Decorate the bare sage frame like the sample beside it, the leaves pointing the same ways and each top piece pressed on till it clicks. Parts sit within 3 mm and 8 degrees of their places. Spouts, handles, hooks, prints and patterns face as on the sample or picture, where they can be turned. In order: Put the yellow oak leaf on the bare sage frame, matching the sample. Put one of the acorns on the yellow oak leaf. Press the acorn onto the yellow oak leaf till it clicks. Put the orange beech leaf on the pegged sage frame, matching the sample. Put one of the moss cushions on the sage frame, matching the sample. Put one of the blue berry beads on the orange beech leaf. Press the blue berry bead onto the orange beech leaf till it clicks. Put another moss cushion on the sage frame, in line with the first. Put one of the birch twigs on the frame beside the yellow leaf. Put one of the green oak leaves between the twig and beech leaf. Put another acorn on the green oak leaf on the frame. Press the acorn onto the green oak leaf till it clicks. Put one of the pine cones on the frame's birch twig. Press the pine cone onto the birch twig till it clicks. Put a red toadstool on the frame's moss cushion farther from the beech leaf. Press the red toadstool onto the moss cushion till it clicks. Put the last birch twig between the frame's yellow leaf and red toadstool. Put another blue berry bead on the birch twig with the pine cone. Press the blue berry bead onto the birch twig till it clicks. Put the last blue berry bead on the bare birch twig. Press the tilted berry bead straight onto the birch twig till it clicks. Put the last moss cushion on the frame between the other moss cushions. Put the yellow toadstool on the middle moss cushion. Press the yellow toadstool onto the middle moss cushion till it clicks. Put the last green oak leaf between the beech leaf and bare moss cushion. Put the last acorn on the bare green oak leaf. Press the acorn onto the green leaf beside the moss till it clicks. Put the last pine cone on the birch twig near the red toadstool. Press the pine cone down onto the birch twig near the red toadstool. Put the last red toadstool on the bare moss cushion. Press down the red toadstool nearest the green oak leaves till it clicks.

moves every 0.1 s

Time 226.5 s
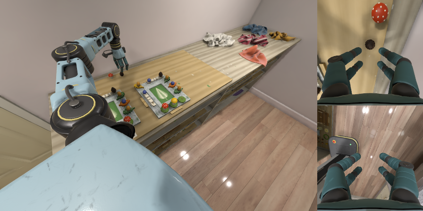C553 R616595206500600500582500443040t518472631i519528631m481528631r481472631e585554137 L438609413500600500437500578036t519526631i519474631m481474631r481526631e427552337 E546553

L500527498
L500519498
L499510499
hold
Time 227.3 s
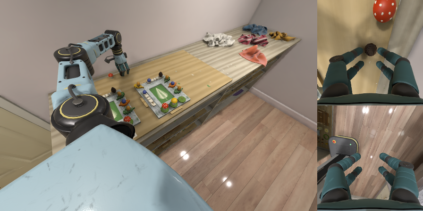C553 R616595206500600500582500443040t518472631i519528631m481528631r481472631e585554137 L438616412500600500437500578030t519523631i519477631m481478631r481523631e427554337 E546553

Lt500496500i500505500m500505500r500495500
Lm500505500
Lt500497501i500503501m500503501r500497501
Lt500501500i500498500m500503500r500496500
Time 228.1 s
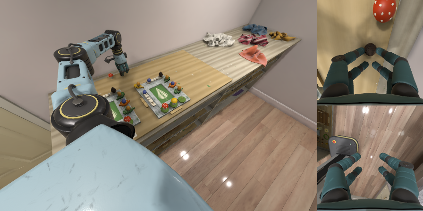C553 R616595206500600500582500443040t518472631i519528631m481528631r481472631e585554137 L438616412500600500437500578021t519519630i519482630m481491628r481510628e427554337 E546553

L501492497t500492498i500513496m500507498r500493498
L503485494500499500500
L511479486m500502500r500498500
L519476475500498499500
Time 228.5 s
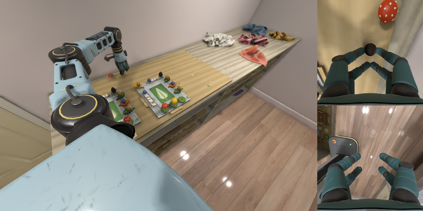C554 R616594206500600500582500443040t518472631i519528631m481528631r481472631e585554137 L439612410500600500437500577021t519519631i519482631m481494628r481507627e425553335 E546553

L529477464500498499500
L535479456500498499500
L539481453499498500500
L540482451499497500500
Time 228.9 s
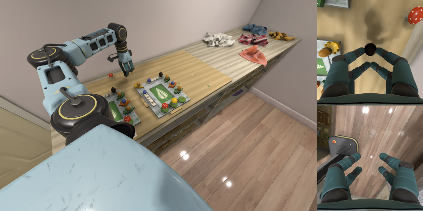C553 R616594206500600500582500443040t518472631i519528631m481528631r481472631e585554137 L453604395499600501434499575021t519519631i519482631m481494628r481507627e416551328 E546553

L540483451
L539484451499497499500
L539486451
L540490451499497499500
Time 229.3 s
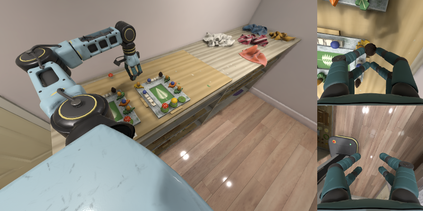C553 R616595206500600500582500443040t518472631i519528631m481528631r481472631e585554138 L467599378500600501432499573021t519519631i519482631m481494628r481507627e412550325 E546553

L541496450499497499500
L541502450498497499500e504503506
L541505450498498499500e507504508
L540507450499498499500
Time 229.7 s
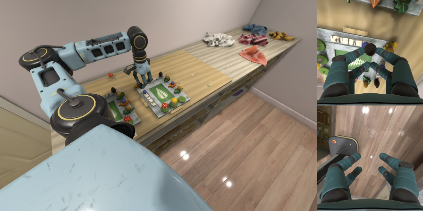C553 R616594206500600500582500443040t518472631i519528631m481528631r481472631e585554138 L482599361500600501430499571021t519519631i519482631m481494628r481507627e413550326 E546553

L539507451499497500500
L536508454
L530509463
L522510473499499499500
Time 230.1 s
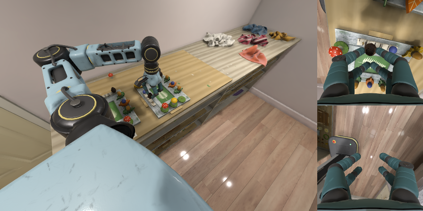C553 R616594206500600500582500443040t518472631i519528631m481528631r481472631e585554138 L494602346499600501428499569021t519519631i519482631m481494628r481507627e418551331 E546553

L512508484
hold
hold
hold
hold
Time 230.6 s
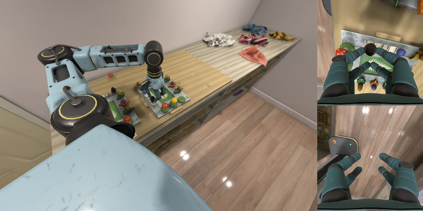C553 R616594206500600500582500443040t518472631i519528631m481528631r481472631e585554137 L496604343500600500427500569021t519519631i519482631m481494628r481507627e420551332 E546553

hold
hold
L499500500
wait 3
L499503500
L499506500
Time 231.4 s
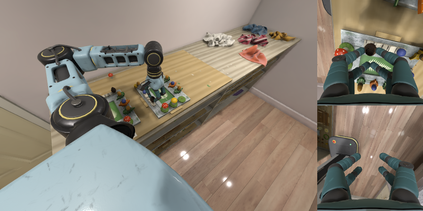C553 R616594206500600500582500443040t518472631i519528631m481528631r481472631e585554138 L496604344500600500427500569021t519519631i519482631m481494628r481507627e420552332 E546553

L499508500
L500508500
L500508499
L500507499
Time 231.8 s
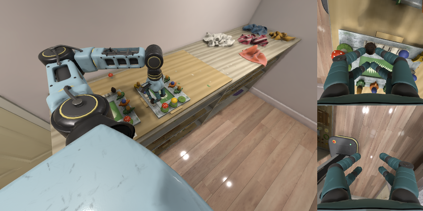C553 R616594206500600500582500443040t518472631i519528631m481528631r481472631e585554138 L496607344500600500427500569018t519518630i519484630m481494628r481507627e420552332 E546553

L499505499t500492498i500512496m500503499r500496499
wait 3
Lt500494498i500509497r500498499
Lt500498499i500503499m500501499r500499499
Lt500501500i500499500m500499500r500501500
